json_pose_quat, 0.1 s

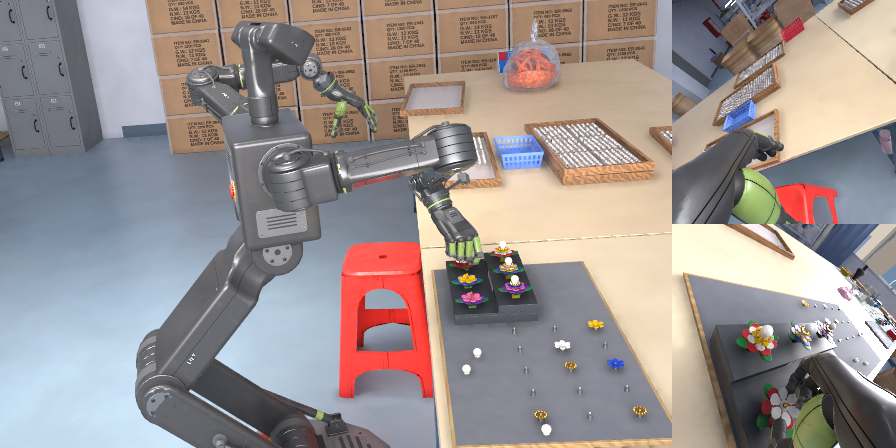R 430 -96 46, 0 0 -100, 37 -93 0, 18, tips 17 22 107, 17 68 107, 6 43 69, -10 41 61, -22 40 55. L 314 456 253, 0 0 -100, -100 0 0, 96, tips 15 12 123, 21 -106 124, 4 -106 125, -13 -107 122, -28 -104 102. Base. Camera -153 -1725 815, 17 92 -35, 97 -21 -9
{"right": {"position": [0.430, -0.096, 0.046], "rotation": [0.000, 0.982, 0.187, 0.000], "gripper": 0.018, "thumb": [0.017, 0.022, 0.107], "index": [0.017, 0.068, 0.107], "middle": [0.006, 0.043, 0.069], "ring": [-0.010, 0.041, 0.061], "little": [-0.022, 0.040, 0.055]}, "left": {"position": [0.314, 0.456, 0.253], "rotation": [0.001, 0.707, -0.707, 0.000], "gripper": 0.096, "thumb": [0.015, 0.012, 0.123], "index": [0.021, -0.106, 0.124], "middle": [0.004, -0.106, 0.125], "ring": [-0.013, -0.107, 0.122], "little": [-0.028, -0.104, 0.102]}, "base": [0.000, 0.000, 0.000]}

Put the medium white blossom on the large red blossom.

{"right": {"thumb": [0.016, 0.021, 0.107], "index": [0.017, 0.069, 0.107], "ring": [-0.010, 0.040, 0.062], "little": [-0.021, 0.040, 0.056]}, "left": {"rotation": [0.000, 0.707, -0.707, 0.000]}}
